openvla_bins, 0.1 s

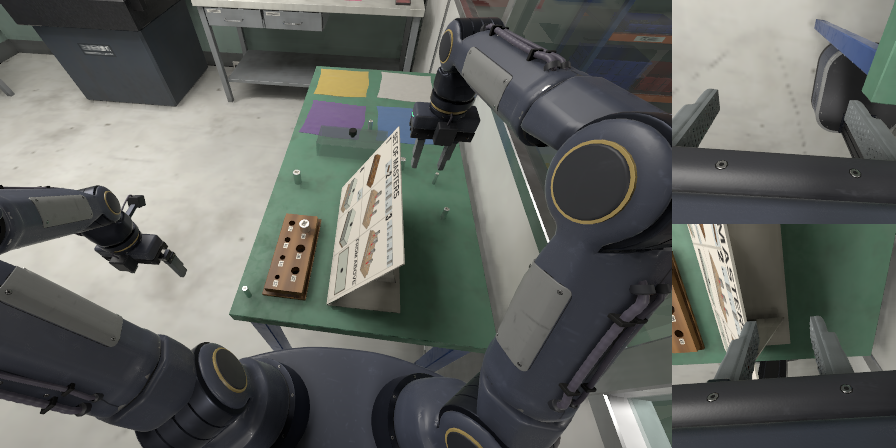R 195 -130 594, -1 58 81, 99 10 -5, 44. L -418 106 656, 0 59 81, 100 7 -5, 110. Base. Head 5 54. Camera 1579, 0 -59 -81

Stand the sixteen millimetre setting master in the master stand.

140 129 135 128 128 128 102 128 128 128 128 128 128 255 128 128 128 128 128
